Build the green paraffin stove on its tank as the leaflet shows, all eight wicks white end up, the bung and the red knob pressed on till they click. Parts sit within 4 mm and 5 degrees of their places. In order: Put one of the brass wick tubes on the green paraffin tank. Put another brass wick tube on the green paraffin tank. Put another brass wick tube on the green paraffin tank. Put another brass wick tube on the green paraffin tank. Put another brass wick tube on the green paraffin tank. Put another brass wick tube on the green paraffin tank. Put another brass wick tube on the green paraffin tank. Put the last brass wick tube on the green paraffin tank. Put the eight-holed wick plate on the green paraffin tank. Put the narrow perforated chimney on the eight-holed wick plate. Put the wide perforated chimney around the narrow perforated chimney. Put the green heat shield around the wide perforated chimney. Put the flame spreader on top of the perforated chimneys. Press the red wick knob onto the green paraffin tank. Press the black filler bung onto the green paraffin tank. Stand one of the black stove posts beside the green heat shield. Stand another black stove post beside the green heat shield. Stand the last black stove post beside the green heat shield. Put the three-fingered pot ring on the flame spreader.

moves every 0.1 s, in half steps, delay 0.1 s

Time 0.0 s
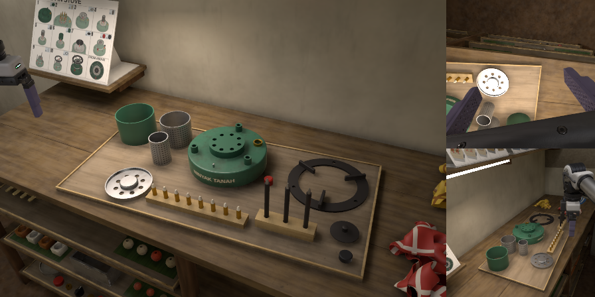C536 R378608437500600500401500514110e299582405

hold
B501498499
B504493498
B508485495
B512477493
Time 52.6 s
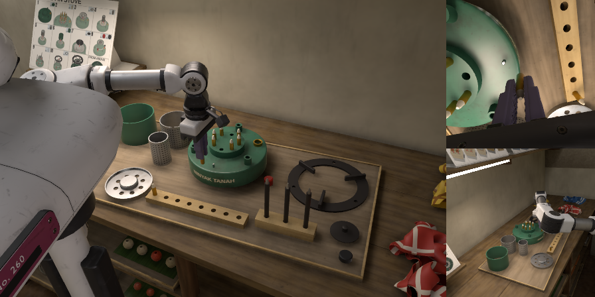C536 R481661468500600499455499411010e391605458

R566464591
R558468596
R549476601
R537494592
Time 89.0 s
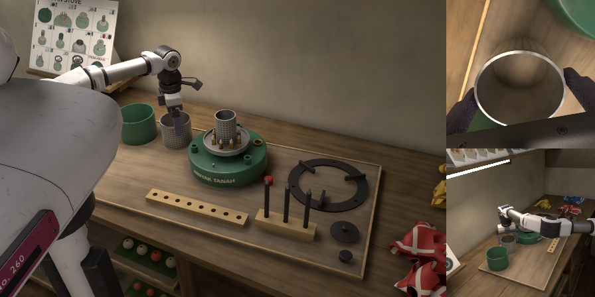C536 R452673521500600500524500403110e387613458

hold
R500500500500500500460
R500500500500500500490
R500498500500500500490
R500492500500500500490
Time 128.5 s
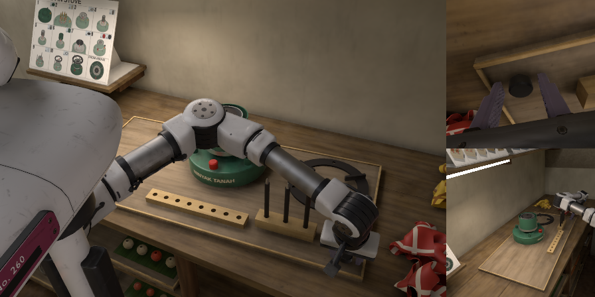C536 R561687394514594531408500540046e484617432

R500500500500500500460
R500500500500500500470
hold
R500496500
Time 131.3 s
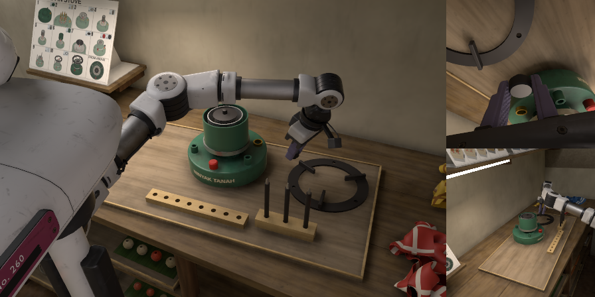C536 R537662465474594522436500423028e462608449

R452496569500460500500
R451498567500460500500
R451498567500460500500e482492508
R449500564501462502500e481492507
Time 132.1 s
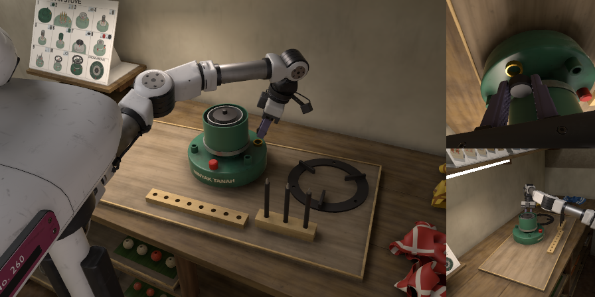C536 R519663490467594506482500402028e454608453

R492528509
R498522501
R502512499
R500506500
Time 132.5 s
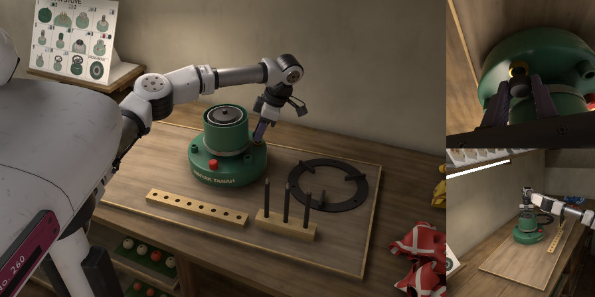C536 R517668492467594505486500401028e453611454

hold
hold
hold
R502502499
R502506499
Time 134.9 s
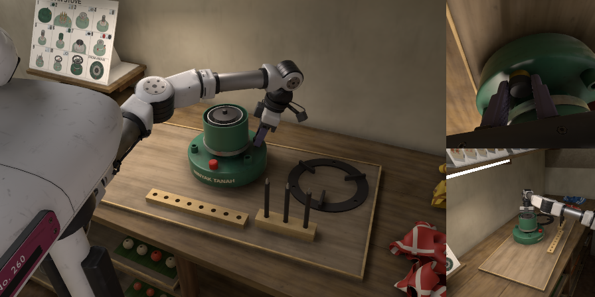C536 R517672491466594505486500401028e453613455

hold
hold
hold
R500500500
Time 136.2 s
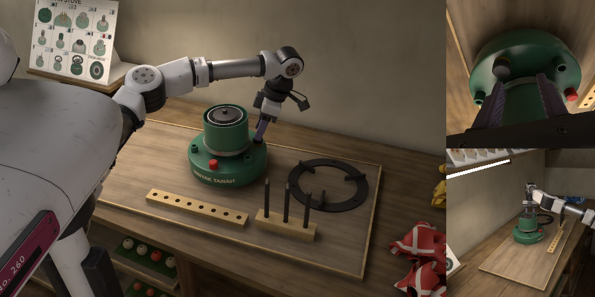C536 R517658479472596505485500401042e444603455

R503466394496498481500
R505468393496500481500
R502468392496500481500
R502468392495500484500
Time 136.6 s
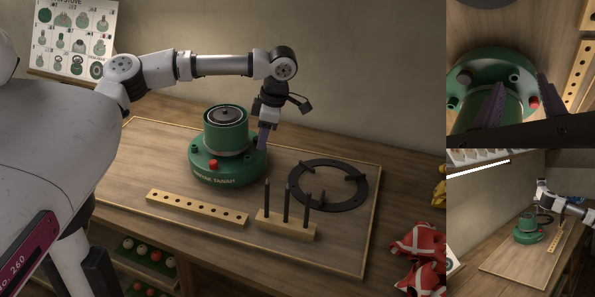C536 R518651457484599503485501401042e435597456

R503468394495500484500
R506470395495500484500
R503476401495498484500e494510506
R501490418497498488500e502520508
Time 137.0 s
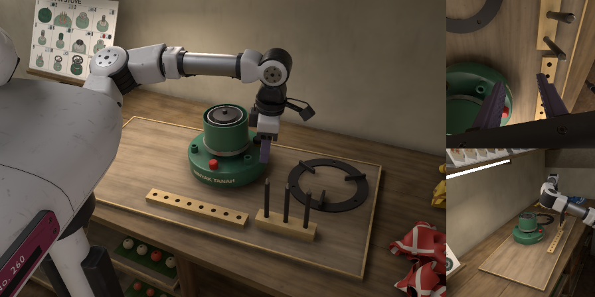C536 R518644435495600501485501401042e433594456

R500506440498500492500
R502518467
R502522487
R501520497
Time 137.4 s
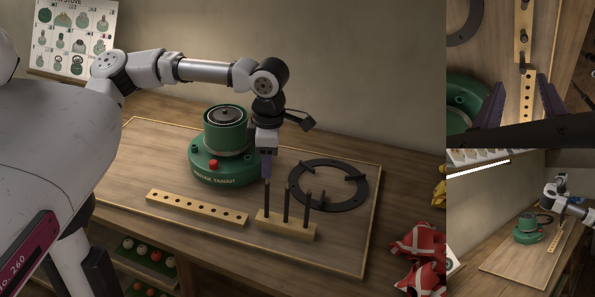C536 R518646425500600500486500401042e433597456

R500510500
hold
hold
R500510500500500500482
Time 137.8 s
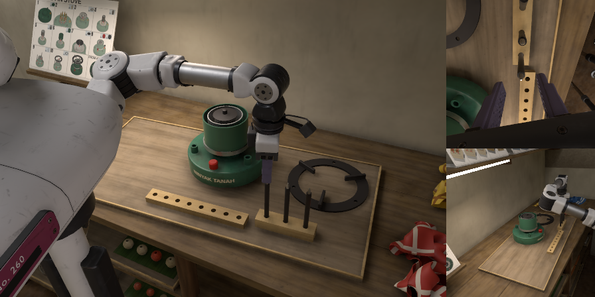C536 R518648425500600500486500401042e433597457

R499520498
R499536498
R499550498
R499558498
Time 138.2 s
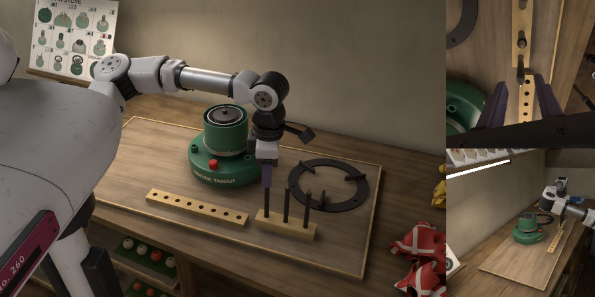C536 R518655424500600500486500401024e434600458

R499554498
R500536500
R500518500
hold
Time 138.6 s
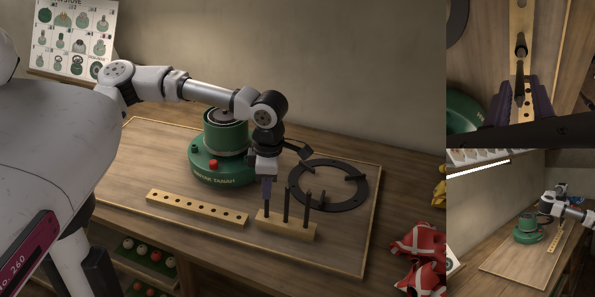C536 R518663424500600500486500401024e434604459

hold
hold
R500500500500500500476
hold
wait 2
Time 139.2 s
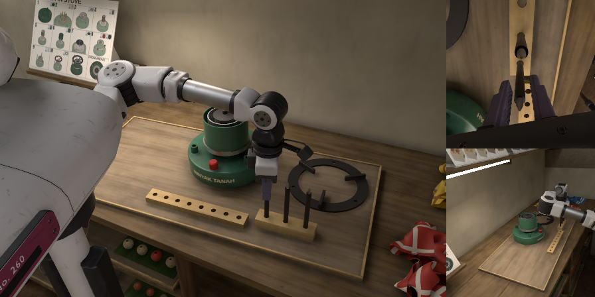C536 R518663424500600500486500401012e434604459

hold
hold
R500494500
R500484500
R500466500
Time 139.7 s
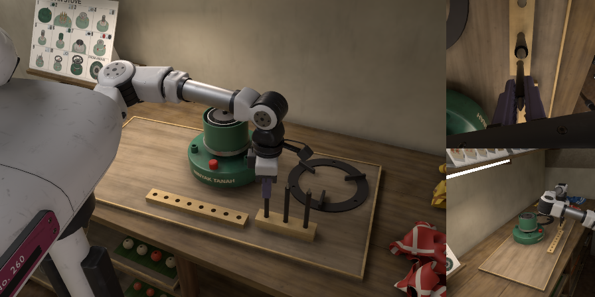C536 R518662424500600500486500401011e434603459

R500446500
R508440514
R520448539
R531462565
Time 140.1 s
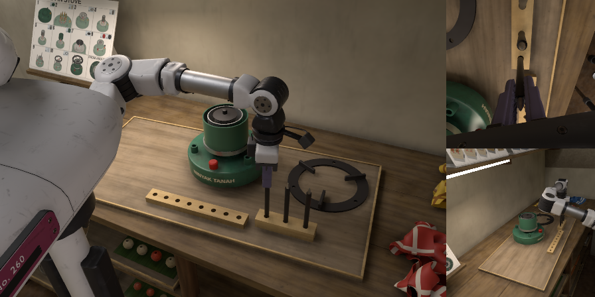C536 R519652426500600500486500401011e434599457

R535472588
R536476602
R531480609
R521480613
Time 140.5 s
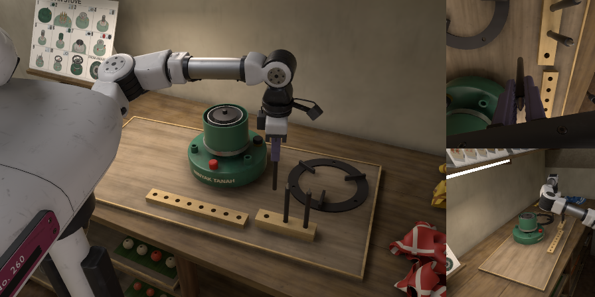C536 R526646445500600499486499401011e437599457

R512480613
R501480613
R489480613
R476478611501500502500
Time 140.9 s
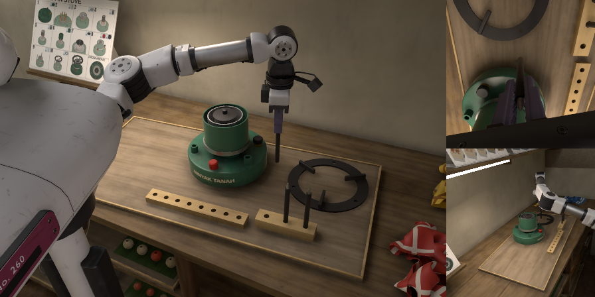C536 R528641468500600500486500401011e440600456

R466478610
R454478605
R445480601
R437482594
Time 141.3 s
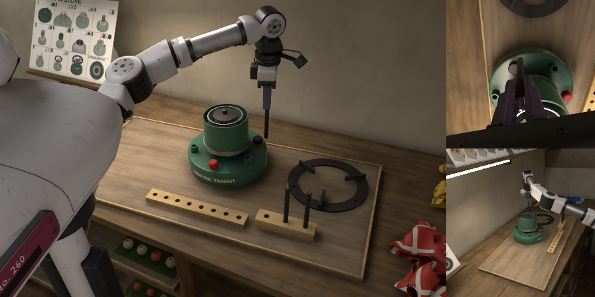C536 R520637490500600499485499401011e439600456

R431484588
R433492576
R444504558
R461520536
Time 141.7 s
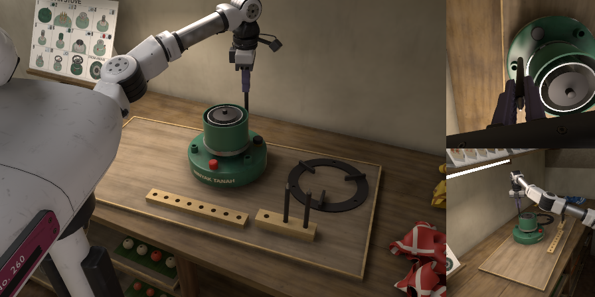C536 R507634508500600500485500401011e435600457

R482534517
R498534504
R500520500
R499506498
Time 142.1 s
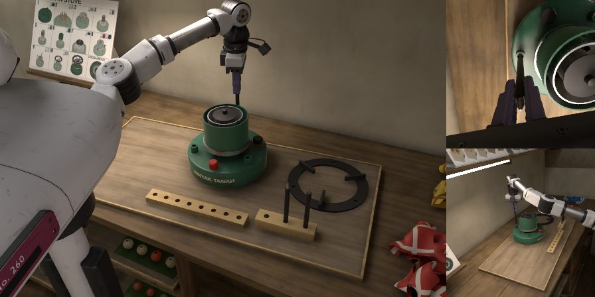C536 R503640511500600500485500401011e432603459

hold
R502500499
hold
hold
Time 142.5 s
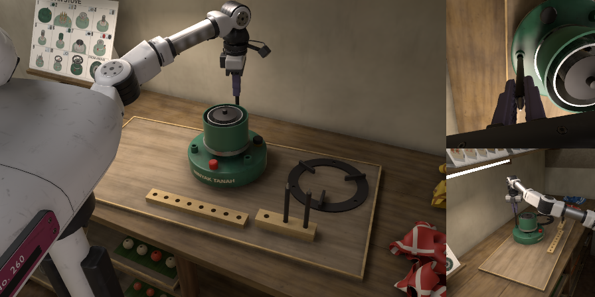C536 R503641511500600500486500401011e432603459

hold
R503502498
R505506497
R505512497
R502516499
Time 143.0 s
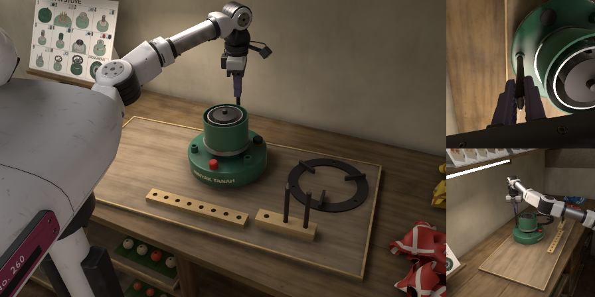C536 R504642511500600500486500401011e433603459

R500522500
R502528499
R502524499
R502514499
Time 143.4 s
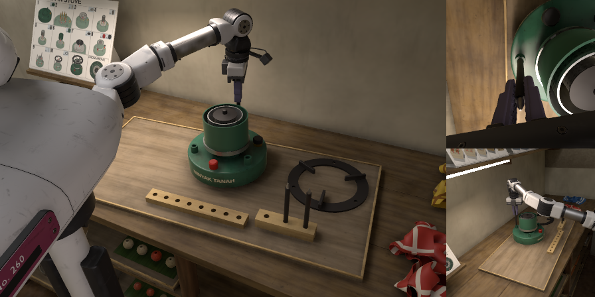C536 R504647511499600501486501401011e431606460

hold
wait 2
R502500499499500498513
hold
hold
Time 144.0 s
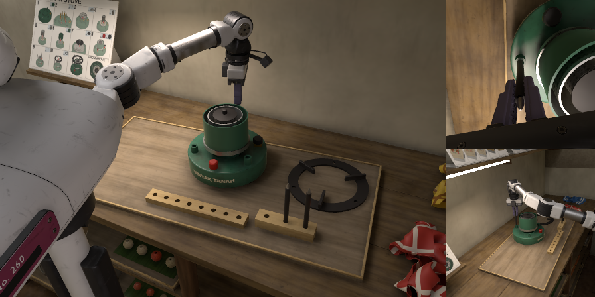C536 R504648511499600501486501401011e431606460

hold
hold
hold
R500490500
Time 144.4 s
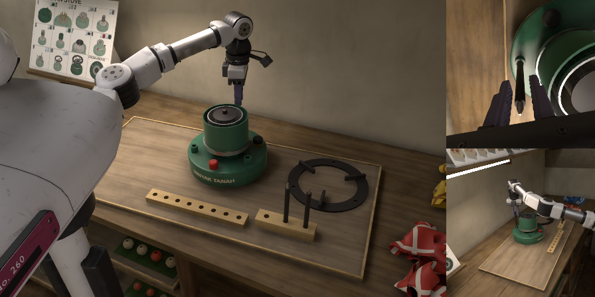C536 R504648511500600500486500401024e431606460

R500472500
R500448500
R500428500
R493430488
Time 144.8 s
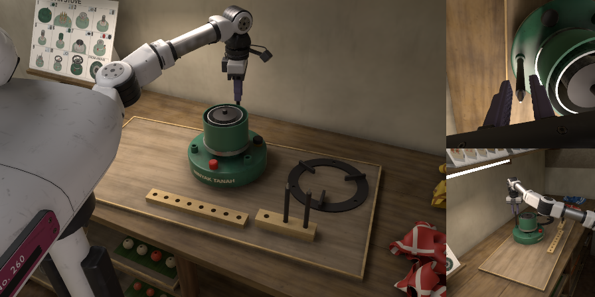C536 R504640511500600500486500401024e434602458

R476452463
R461478437
R450494413
R450506397497500499500
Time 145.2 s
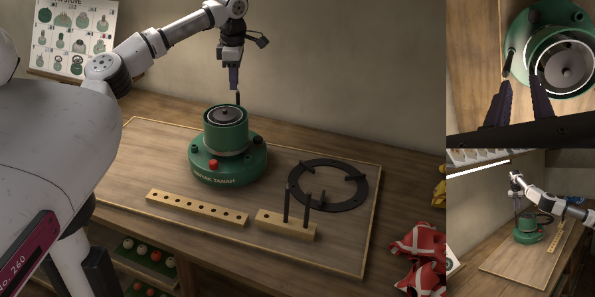C536 R499632502500600501485501401024e420597458

R455510390
R466512386
R476514382
R489514381
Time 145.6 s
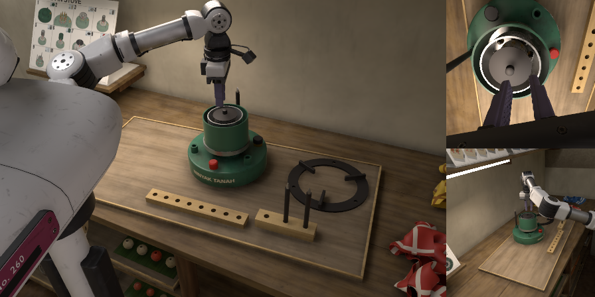C536 R490634479500600501485501401024e403595457

R504516382
R521516384
R536516387499500498500
R552516394
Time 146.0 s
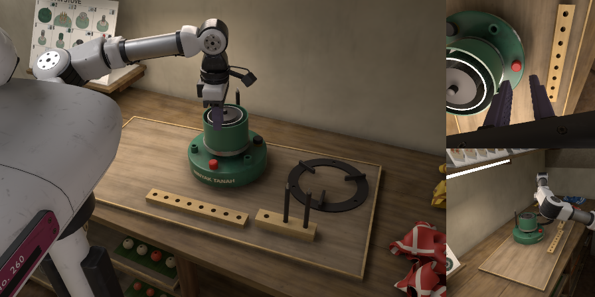C536 R492637455500600500486500401024e403592456

R566516402e576512512
R578516411e597528516
R585516419e605518506
R590516427e606502492
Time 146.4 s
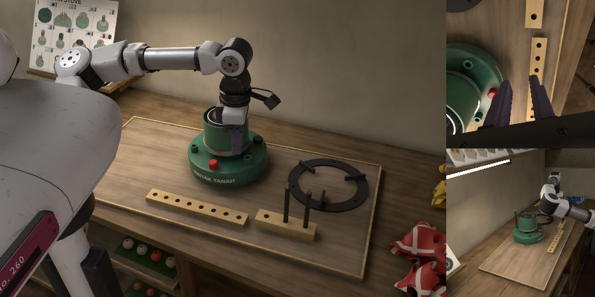C536 R506640435500600500486500401024e422595458

R595516433500500500500
R591522445
R577528458
R554540473
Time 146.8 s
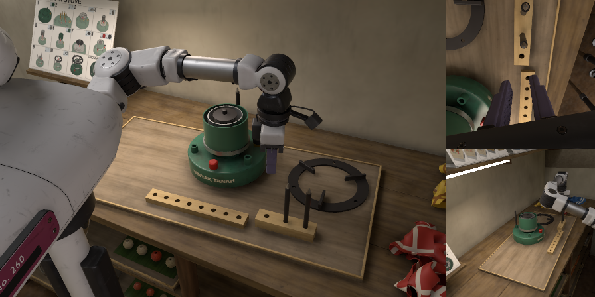C536 R523643423499600500486500401024e438595455

R525556488
R505570497
R497576499
R498562501
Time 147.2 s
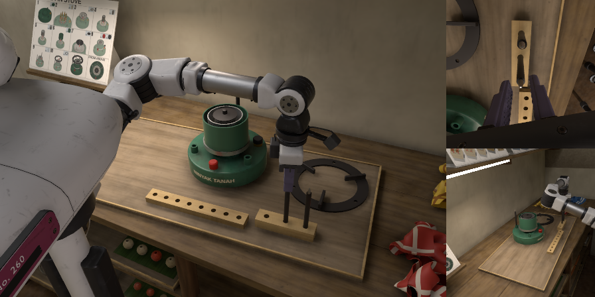C536 R530656419500600500486500401024e446601454

R500534500
R500510500
hold
hold
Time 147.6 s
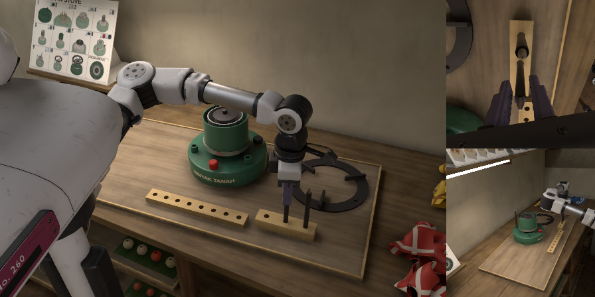C536 R529663419500600500486500401024e446603455

R500500500500500500476
hold
hold
hold
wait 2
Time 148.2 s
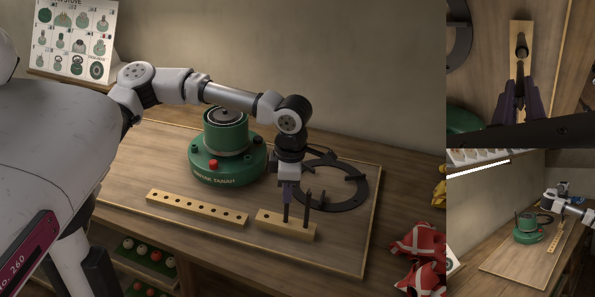C536 R529663419500600500486500401011e446603455

R500494500
R500484500
R500466500
R499448503
R495438515
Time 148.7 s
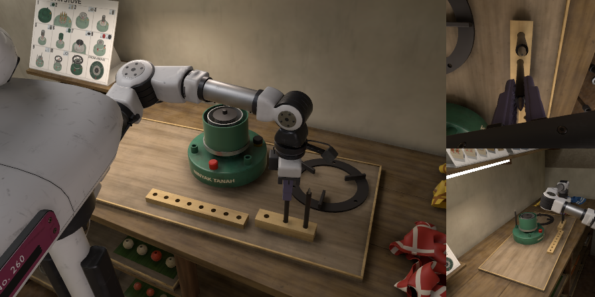C536 R529658420500600500486500401011e445600454

R485442534
R476450558
R466460577
R462464589
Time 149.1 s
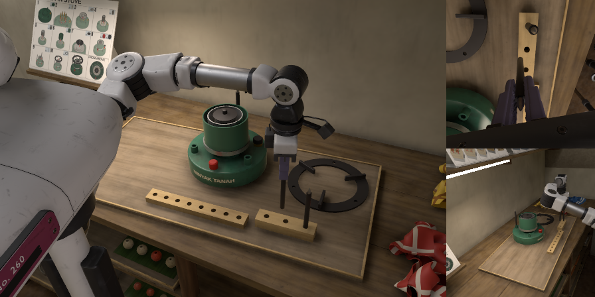C536 R526647428500600500486500401011e438597455

R458466596
R458466596
R459468593
R461470592
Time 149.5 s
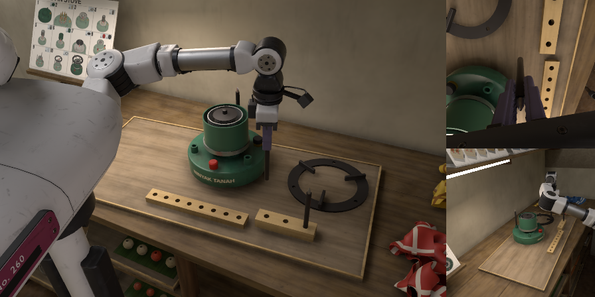C536 R517640448500600500486500401011e427596457

R461472592
R465482580
R472498563
R482516541
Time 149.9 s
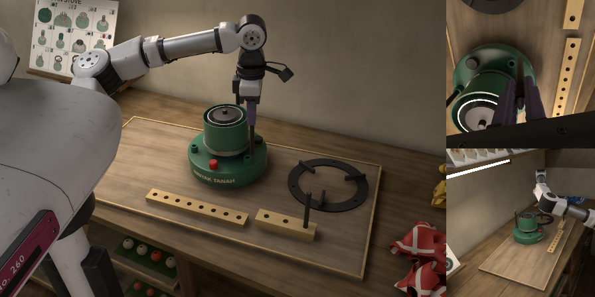C536 R511635464500600500486500401011e422596458

R492530518
R499530503
R502520499
R500508500
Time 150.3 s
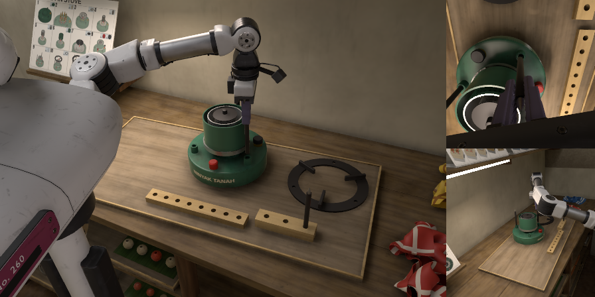C536 R508640469500600500486500401011e420599459

hold
hold
hold
R501502497
R501506497
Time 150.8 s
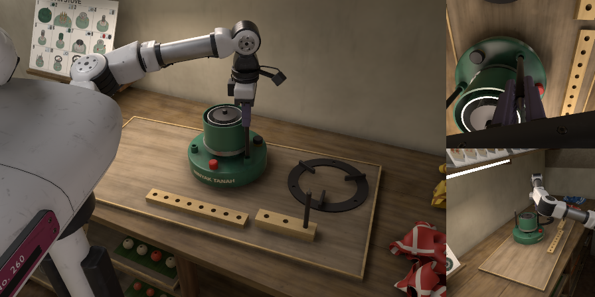C536 R508641469500600500486500401011e420599459

R499512498
R500516500
R500524500
R500528500
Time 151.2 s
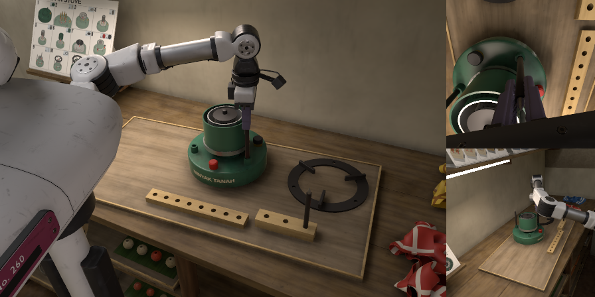C536 R508644469500600500486500401011e419600460

R499524498
R499514498
hold
hold
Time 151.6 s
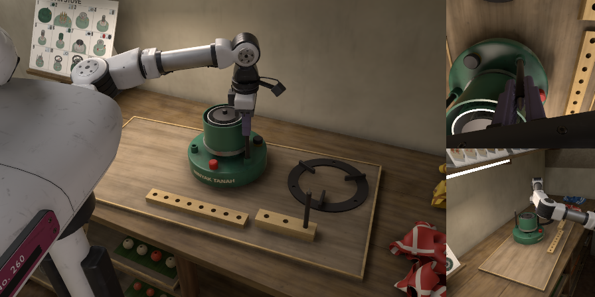C536 R508648469501600501486501401011e419602460

R500500500
hold
R500500500498500501513
hold
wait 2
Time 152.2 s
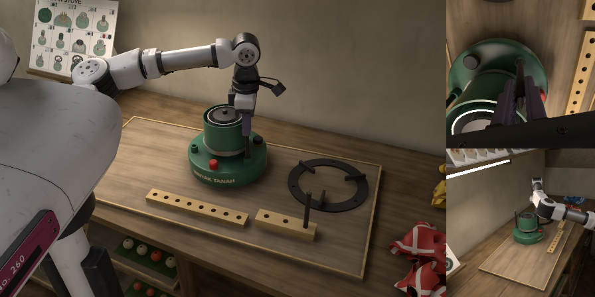C536 R508648469500600500486500401024e419602460

R500498500
R500482500
R500460500
R500436500
